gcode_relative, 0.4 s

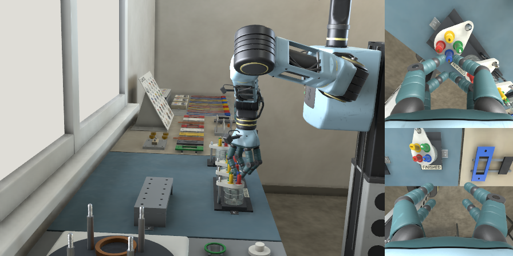R 320 -356 971, 0 0 -100, 9 -100 0, 55, tips 18 -35 131, 19 35 131, -19 36 131, -19 -35 131. L 306 106 901, 0 1 -100, 76 -65 -1, 8, tips 19 12 130, 19 -12 131, -19 -7 128, -19 7 128. Base. Camera 325 1374 1313, 11 -97 -22, -99 -12 3

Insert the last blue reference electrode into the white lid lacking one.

T1 G91 G1 X0.0 Y0.0 Z0.0 A0.0 B0.0 C0.0 S54.8
T2 G91 G1 X-0.4 Y0.0 Z0.1 A0.0 B0.0 C0.0 S15.6
T2 M100 (thumb) 0.0 7.1 1.4
T2 M100 (index) 0.0 -10.8 2.2
T2 M100 (middle) 0.0 -8.7 1.8
T2 M100 (ring) 0.0 8.7 1.8
